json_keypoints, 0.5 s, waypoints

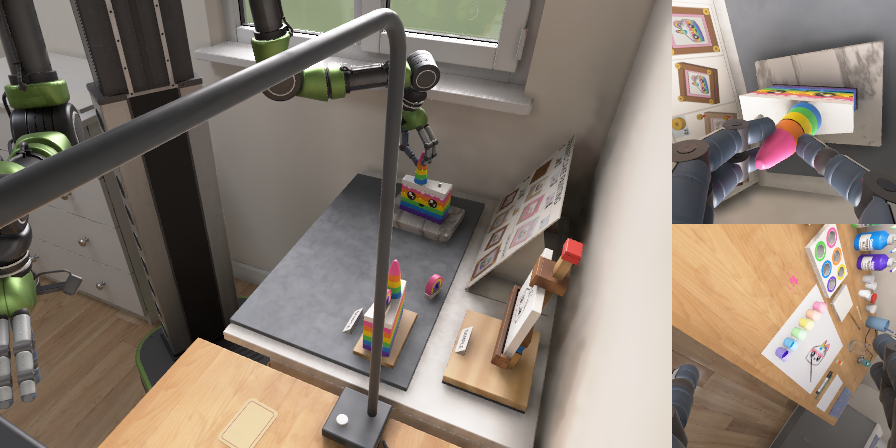R 565 -386 296, 62 -19 -76, 77 -1 64, 126, tips 0 -75 146, 12 74 147, -12 74 147. L 285 567 201, 40 8 -91, -89 -19 -41, 15, tips 0 17 145, 12 -15 146, -12 -15 146. Base. Camera 1114 -273 835, -67 45 -59, 56 83 0
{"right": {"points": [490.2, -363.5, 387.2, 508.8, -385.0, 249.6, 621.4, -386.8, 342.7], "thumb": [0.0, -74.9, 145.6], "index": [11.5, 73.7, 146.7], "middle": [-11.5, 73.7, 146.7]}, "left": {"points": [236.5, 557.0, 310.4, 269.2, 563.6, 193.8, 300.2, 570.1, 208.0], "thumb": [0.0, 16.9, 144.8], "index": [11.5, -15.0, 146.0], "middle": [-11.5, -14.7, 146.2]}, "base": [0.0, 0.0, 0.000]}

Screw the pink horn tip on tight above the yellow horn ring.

{"right": {"points": [490.0, -363.4, 387.5, 508.4, -384.8, 249.9, 621.1, -386.6, 342.8], "index": [11.5, 73.6, 146.8], "middle": [-11.5, 73.6, 146.8]}, "left": {"points": [258.6, 612.8, 311.7, 281.1, 580.8, 197.9, 291.3, 565.6, 205.9], "thumb": [0.0, 4.3, 140.0], "index": [11.5, -5.0, 141.9], "middle": [-11.5, -4.8, 142.3]}, "base": [-0.1, 0.1, 0.000]}
